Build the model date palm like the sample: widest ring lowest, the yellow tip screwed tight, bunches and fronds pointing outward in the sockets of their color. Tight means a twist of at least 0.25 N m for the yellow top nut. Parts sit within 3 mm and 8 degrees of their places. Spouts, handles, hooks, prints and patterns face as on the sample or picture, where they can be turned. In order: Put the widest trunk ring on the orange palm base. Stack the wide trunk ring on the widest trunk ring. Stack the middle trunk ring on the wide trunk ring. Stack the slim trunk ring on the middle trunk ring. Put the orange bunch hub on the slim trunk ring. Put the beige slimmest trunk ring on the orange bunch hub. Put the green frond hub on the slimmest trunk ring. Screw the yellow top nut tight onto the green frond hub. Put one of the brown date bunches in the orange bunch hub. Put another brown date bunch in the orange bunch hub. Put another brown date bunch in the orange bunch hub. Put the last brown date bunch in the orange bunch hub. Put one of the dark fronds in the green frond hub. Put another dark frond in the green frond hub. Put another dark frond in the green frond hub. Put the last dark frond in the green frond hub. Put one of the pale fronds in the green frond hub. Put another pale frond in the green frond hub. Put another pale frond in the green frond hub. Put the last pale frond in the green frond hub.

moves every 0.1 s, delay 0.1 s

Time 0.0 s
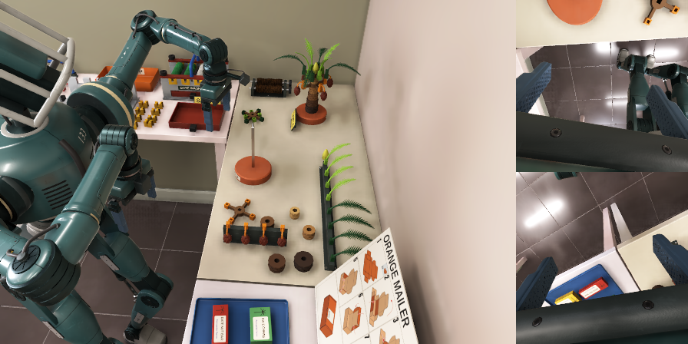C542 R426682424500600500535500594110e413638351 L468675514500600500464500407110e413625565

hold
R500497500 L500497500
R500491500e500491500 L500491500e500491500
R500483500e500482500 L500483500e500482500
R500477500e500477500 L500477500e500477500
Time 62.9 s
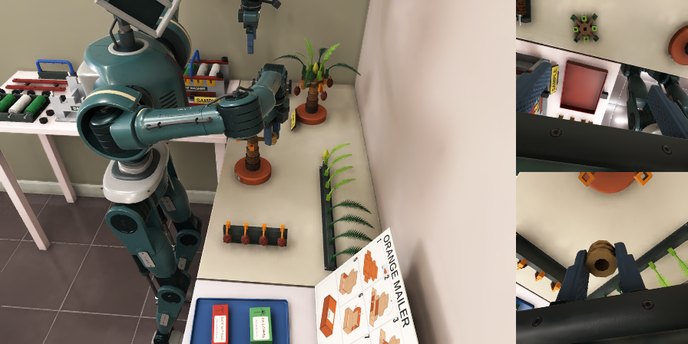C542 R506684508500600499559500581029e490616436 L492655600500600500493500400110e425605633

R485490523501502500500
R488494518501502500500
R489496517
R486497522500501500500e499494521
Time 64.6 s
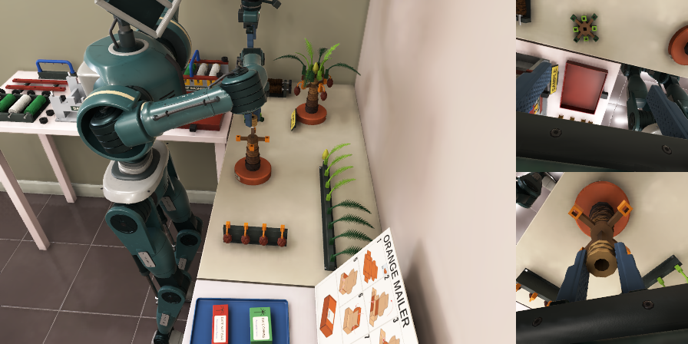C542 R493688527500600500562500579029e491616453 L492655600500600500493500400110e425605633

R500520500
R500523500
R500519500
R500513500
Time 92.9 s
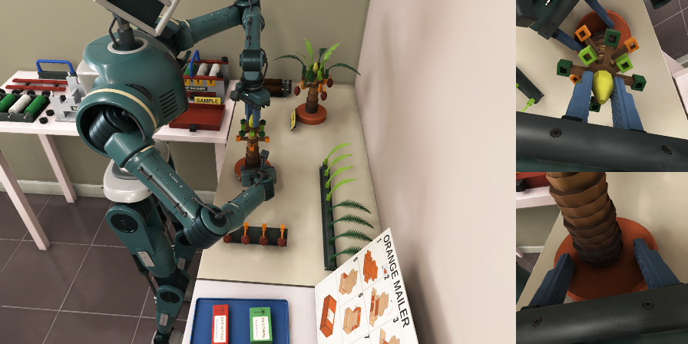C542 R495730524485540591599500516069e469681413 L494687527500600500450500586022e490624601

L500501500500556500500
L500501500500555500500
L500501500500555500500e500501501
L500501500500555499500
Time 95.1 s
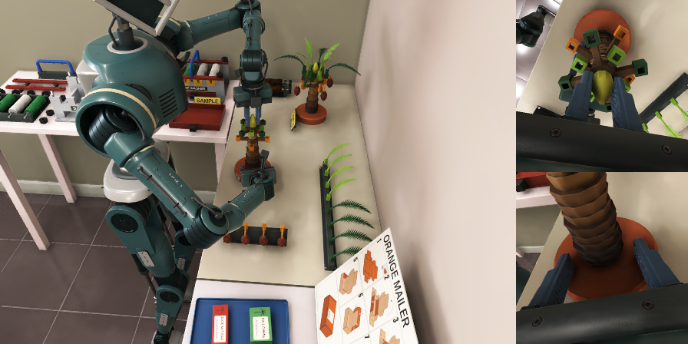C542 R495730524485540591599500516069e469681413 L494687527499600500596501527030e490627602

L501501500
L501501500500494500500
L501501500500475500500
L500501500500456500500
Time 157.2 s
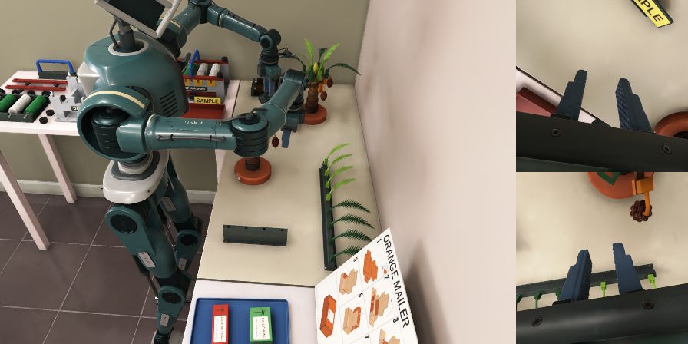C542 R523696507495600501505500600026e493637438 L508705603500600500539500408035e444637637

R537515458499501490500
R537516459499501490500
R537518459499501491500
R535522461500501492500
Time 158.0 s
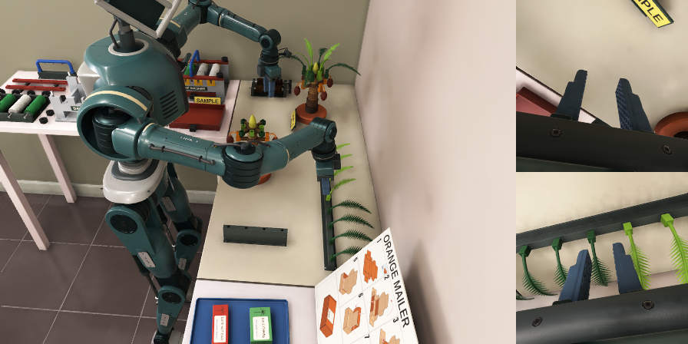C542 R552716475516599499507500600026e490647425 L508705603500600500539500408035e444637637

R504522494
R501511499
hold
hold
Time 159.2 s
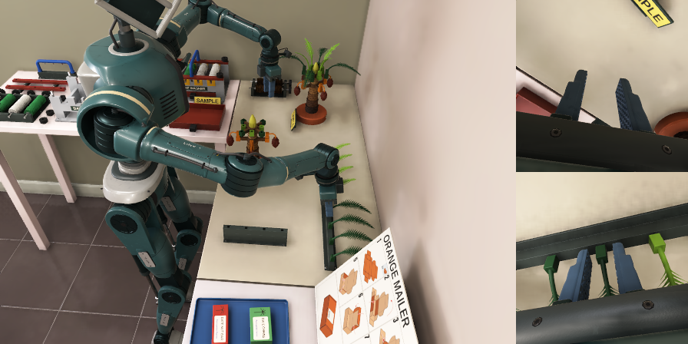C542 R554731472517599499507500600026e489654427 L508705603500600500539500408035e444637637

hold
R500500500501500500474
hold
hold
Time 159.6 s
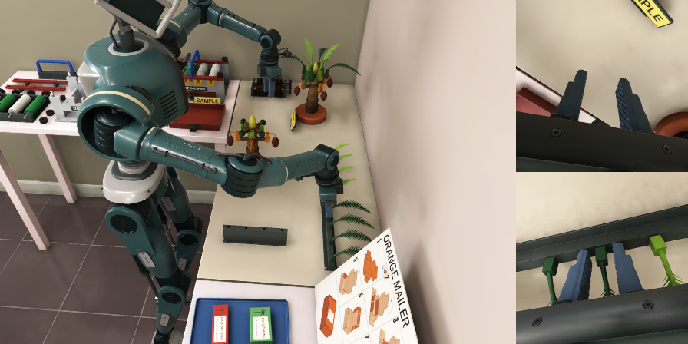C542 R554731472517599499507499600017e489654427 L508705603500600500539500408035e444637637

hold
hold
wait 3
R500492500
R500482500
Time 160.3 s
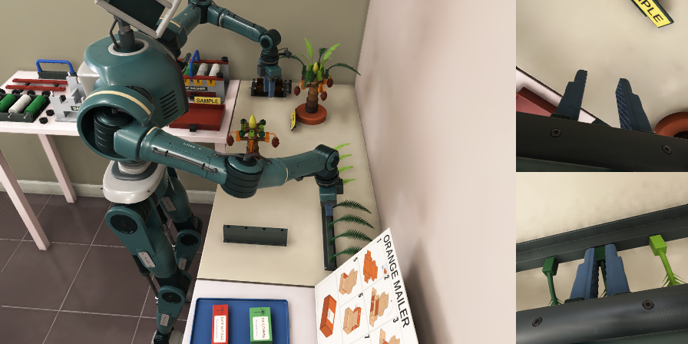C542 R554731472517599500507499600010e489653427 L508705603500600500539500408035e444637637

R494473503
R486468507
R477462512
R470458517
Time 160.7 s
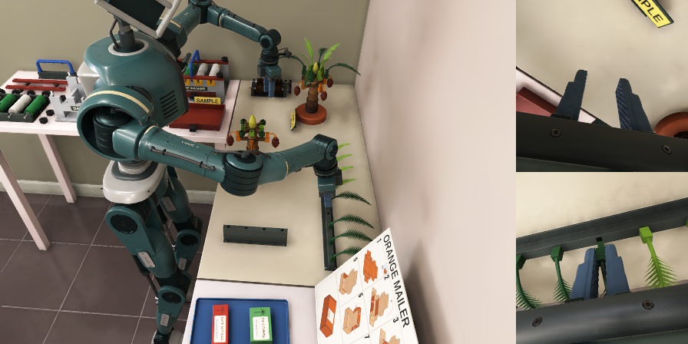C542 R550719474517599499507499600010e489646422 L508705603500600500539500408035e444637637

R467459522
R467462526500499501500
R468465532500494500500e503478506 Le500500500
R468467537500488499500
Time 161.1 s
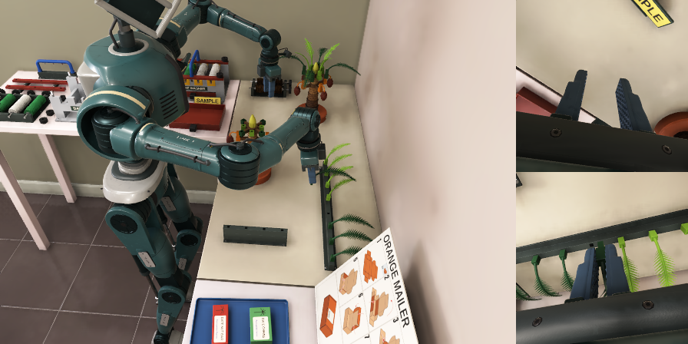C542 R536702484517599500505499600010e489636420 L508705603500600500539500408035e444637637

R468472540500482499500
R469476543500478499500
R470479546500476498500
R471481548501475498500
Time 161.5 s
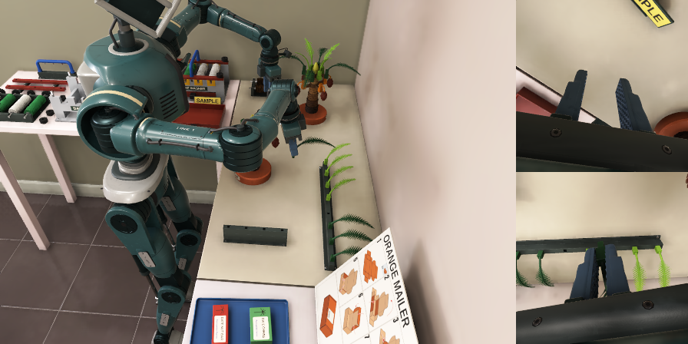C542 R522690502519598505477500597010e491630428 L508705603500600500539500408035e444637637

R471483549501475498500
R471485548501476498500
R472487546501479498500
R475490542501483499500
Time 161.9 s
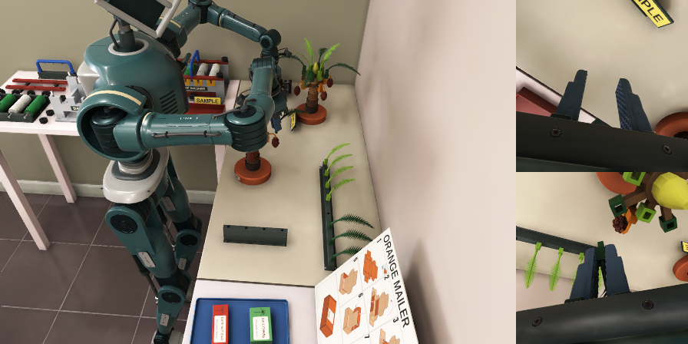C542 R509683522519597512444500583010e493627442 L508705603500600500539500408035e444637637

R481496532501489500500
R488501521501494500500
R494503510501497500500
hold
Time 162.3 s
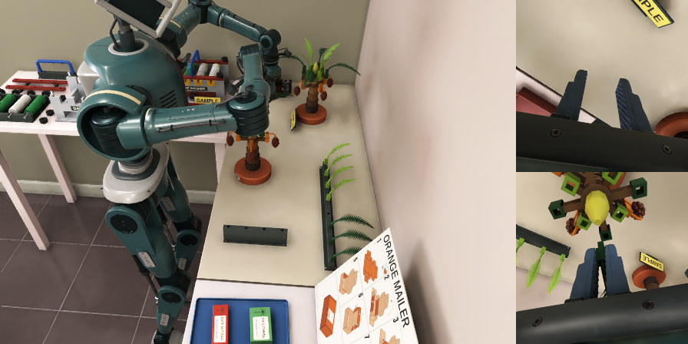C542 R502682534518597516433500574010e493627450 L508705603500600500539500408035e444637637

hold
hold
R500501500
R500503499501501499500
R500505499
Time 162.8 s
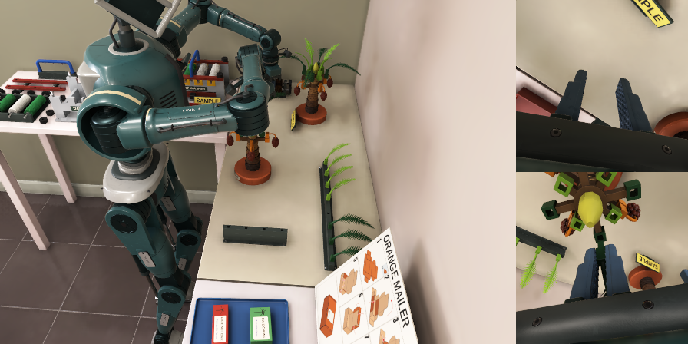C542 R502682535518597517432500574010e493628450 L508705603500600500539500408035e444637637

R500505499
R500505500
R500505500
R500505500
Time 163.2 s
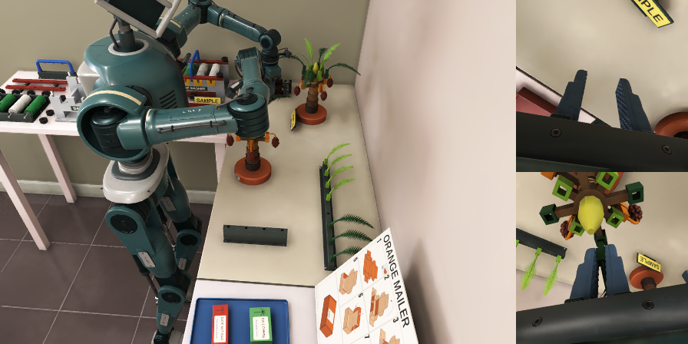C542 R502684534518597517433500574010e493629450 L508705603500600500539500408035e444637637

R500505500
R500506500
R500506499
R500506499
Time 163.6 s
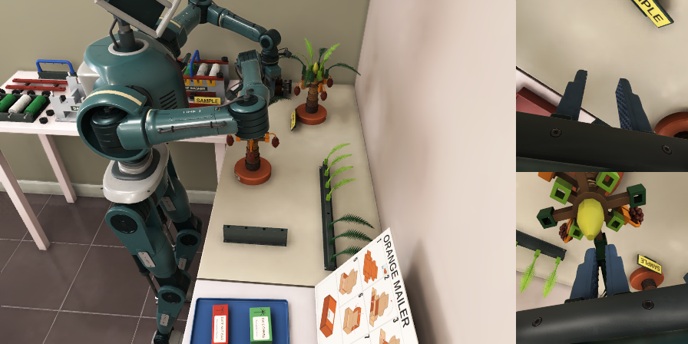C542 R502686534519597517433500574010e494630450 L508705603500600500539500408035e444637637

R500507499
R500507499
R500507499
R500506499
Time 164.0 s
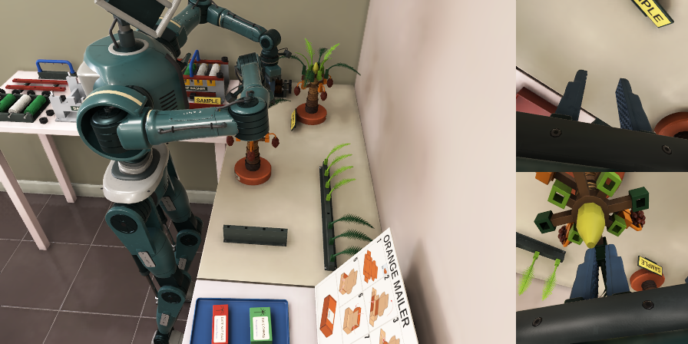C542 R502688534519597518433500574010e494630449 L508705603500600500539500408035e444637637

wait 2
R500504499
R500501499500500501510
R500501499500500501509
R500499500
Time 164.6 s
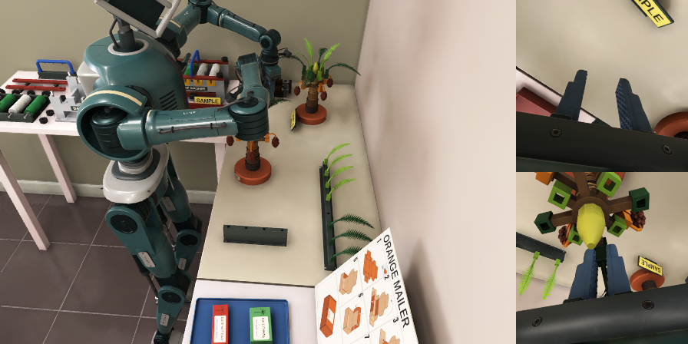C542 R502688534518597518433499574020e494631449 L508705603500600500539500408035e444637637

hold
R500498500
R499493499
R498487498
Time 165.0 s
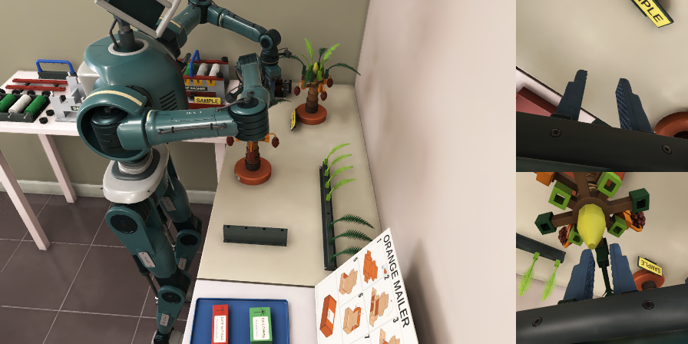C542 R502688534518597518433499574019e494630449 L508705603500600500539500408035e444637637

R500486496
R503489493500501500507
R509494482
R515499470499503501500
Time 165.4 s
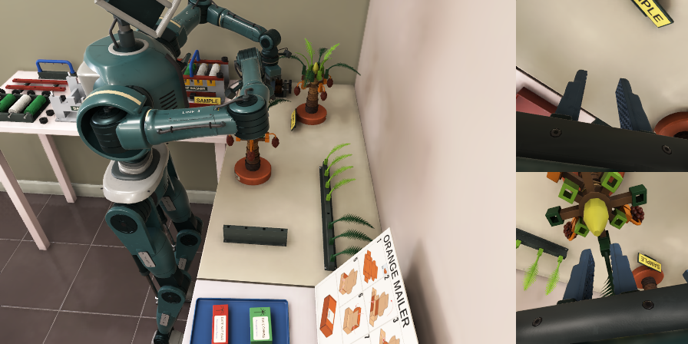C542 R502682532518597518433499574026e493628445 L508705603500600500539500408035e444637637

R520504459498508502500
R523507452497513503500
R524509449497518505500
R523509449497521506500
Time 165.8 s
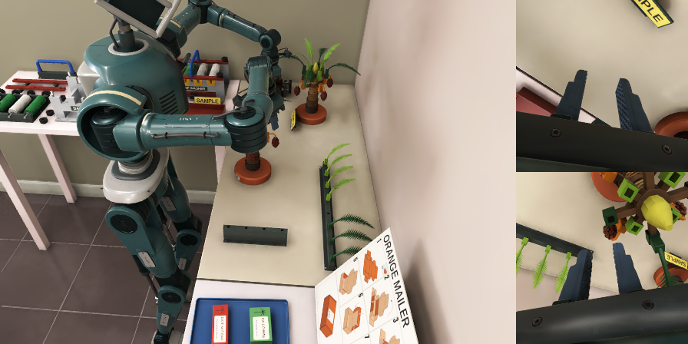C542 R511684513517598512445499583026e491629430 L508705603500600500539500408035e444637637

R523510449496522506500
R523511450496523507500
R523512451497523507500
R524514452498522506500
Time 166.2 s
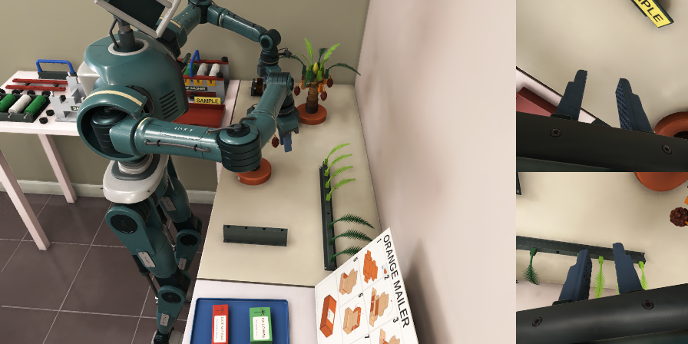C542 R521689492510600503475499597026e488631419 L508705603500600500539500408035e444637637

R525518454499520506500
R526522457499518506500
R527527462499512504500
R529531466500506501500
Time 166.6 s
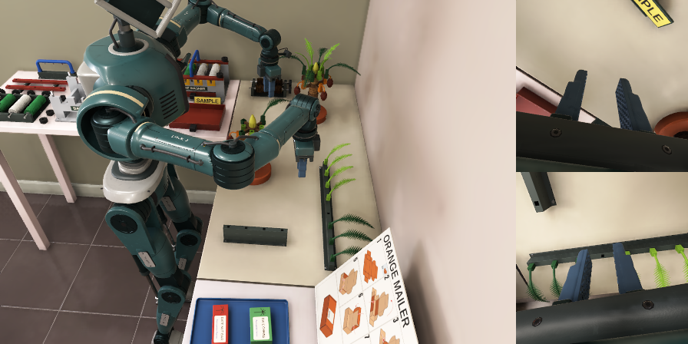C542 R532697473501600500504500600026e486637413 L508705603500600500539500408035e444637637

R530536471500503500500
R530539476
R528539483
R525537487
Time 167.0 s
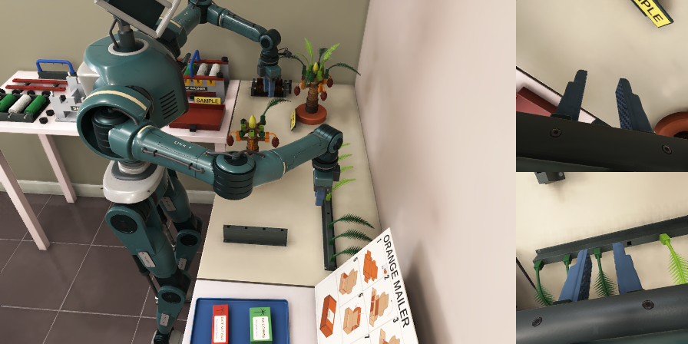C542 R545713461499600500508500600026e487645417 L508705603500600500539500408035e444637637

R518529492
R512519496
R506509499
hold
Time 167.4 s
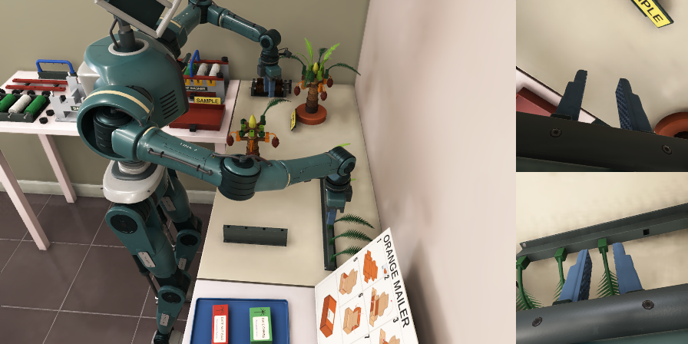C542 R552724457500600500508500600026e488651422 L508705603500600500539500408035e444637637

hold
hold
R501507501
R501515501500499500500
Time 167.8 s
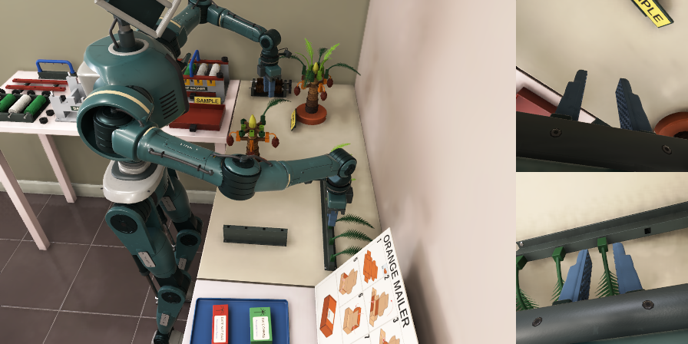C542 R553725457500600500508500600026e488651423 L508705603500600500539500408035e444637637

R500519501
R500517500
R500510501
hold
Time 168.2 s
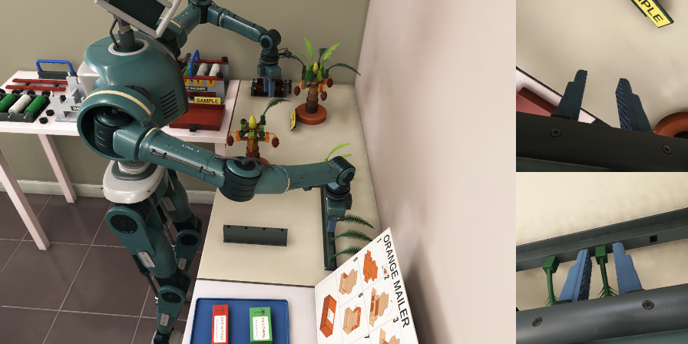C542 R553732458500600500507500600026e488655425 L508705603500600500539500408035e444637637

hold
R500499499500500500474
hold
R500500500
